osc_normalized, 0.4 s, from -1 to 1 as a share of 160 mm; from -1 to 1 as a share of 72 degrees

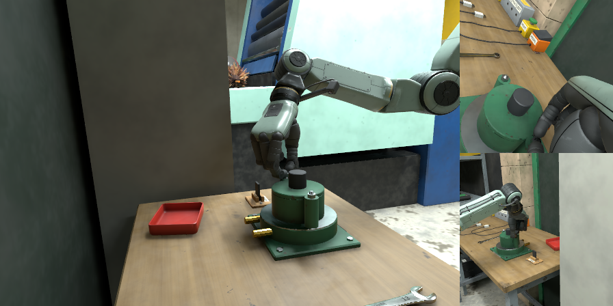R 697 36 916, -7 7 -100, 73 68 0, 1, tips 22 41 128, 24 68 130, 8 54 76, -13 51 67. Camera 896 643 1110, -14 -97 -21, -99 15 -5

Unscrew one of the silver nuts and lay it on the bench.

[-0.003, 0.001, 0.001, 0.000, -0.001, -0.012, 0.98, -0.001, -0.046, 0.019, -0.007, 0.042, 0.019, 0.000, 0.000, 0.000, 0.000, 0.000, 0.001]
